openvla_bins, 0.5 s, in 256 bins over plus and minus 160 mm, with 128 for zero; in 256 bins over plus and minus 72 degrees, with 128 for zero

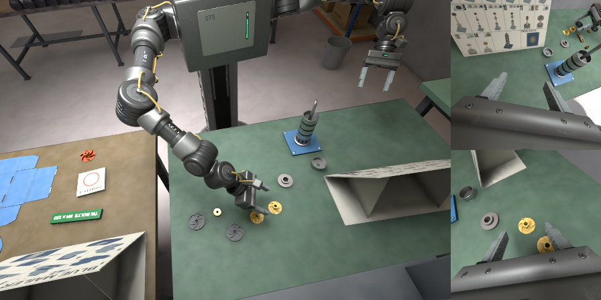R 137 171 765, 74 46 50, -12 81 -57, 76. L 555 -239 845, -18 96 19, -95 -22 21, 76. Base. Camera 790, -5 -58 -81

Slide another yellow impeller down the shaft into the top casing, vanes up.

139 135 137 128 128 128 83 128 128 128 128 128 128 177 128 128 128
